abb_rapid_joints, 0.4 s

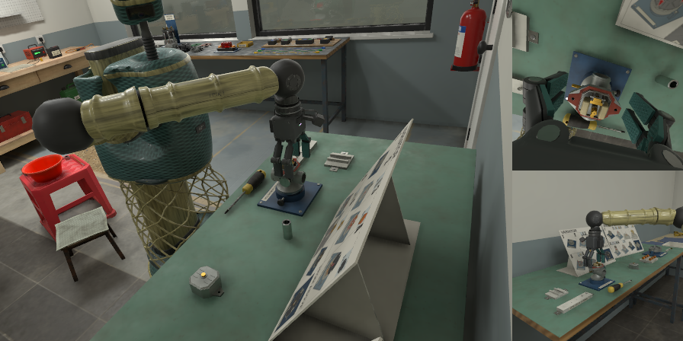R joints 123 51 66 105 -69 -88 51, 712 -263 109, 0 0 -100, -3 -100 0, 99. Torso joints 466. Camera 1047 -978 574, -46 73 -51, 88 46 -13
MoveAbsJ [123.3,51.0,66.3,105.0,-69.5,-88.1,51.0], vmax, fine, tool0;
g_MoveTo 99.0;
Set_torso [465.9];

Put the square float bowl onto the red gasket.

MoveAbsJ [125.4,53.2,67.1,104.6,-68.5,-91.2,49.6], vmax, fine, tool0;
g_MoveTo 76.0;
